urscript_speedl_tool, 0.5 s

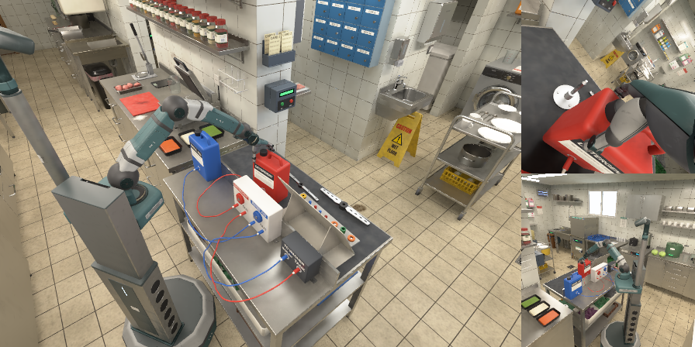R 13 902 1229, 9 99 -9, 73 0 68, 96, tips 21 -4 124, 21 116 117, 5 116 121. Base. Camera 1138, 0 64 77, 100 -1 0

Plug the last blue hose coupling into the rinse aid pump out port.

speedl(in_tool([0.003, -0.012, -0.001, -0.01, -0.06, -0.06]), a=5)
rq_move(17)
set_thumb([0.000, 0.000, 0.000])
set_index([0.000, 0.000, 0.000])
set_middle([0.000, 0.000, 0.000])
set_base([0.000, 0.000, 0.000])
